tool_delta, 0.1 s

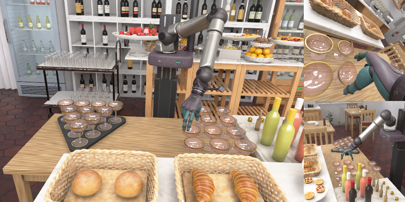R 209 503 932, 0 100 0, -57 0 -82, 96, tips 15 -13 123, 24 106 124, 6 106 126, -10 40 66, -22 39 60. Base. Camera 639, 1 39 92, 100 -4 0

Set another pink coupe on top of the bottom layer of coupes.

R499501517t500500501m500500500r500500500l500500500
